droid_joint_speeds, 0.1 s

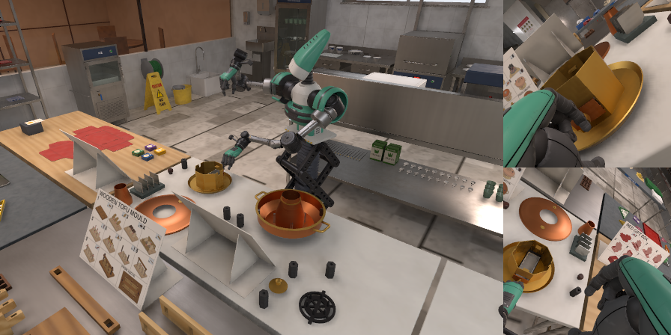R joints 87 57 -40 119 79 -106 42, 421 -206 446, 1 0 -100, 98 18 1, 28, tips 15 17 124, 15 77 125, 7 43 74, -10 40 66, -21 39 60. L joints 55 -5 -88 71 -6 -92 100, 514 -100 38, 36 13 -92, -87 -31 -38, 21, tips 15 -21 124, 15 -72 125, 6 -43 74, -10 -40 66, -22 -39 59. Torso joints 315. Base. Camera 1292 1431 981, -46 -74 -48, -85 53 0

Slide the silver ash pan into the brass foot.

[0.00, 0.00, 0.00, 0.00, 0.00, 0.00, 0.00, 0.70, 0.000, 0.000, 0.000, 0.000, 0.000, 0.000, 0.000, 0.000, 0.000, 0.000, 0.000, 0.000, 0.000, 0.000, 0.000, 0.01, -0.01, 0.02, -0.06, 0.00, 0.05, -0.01, 0.77, 0.000, 0.000, 0.000, 0.000, 0.000, 0.000, 0.000, 0.000, 0.000, 0.000, 0.000, 0.000, 0.000, 0.000, 0.000, 0.000, 0.000, 0.000, 0.00]
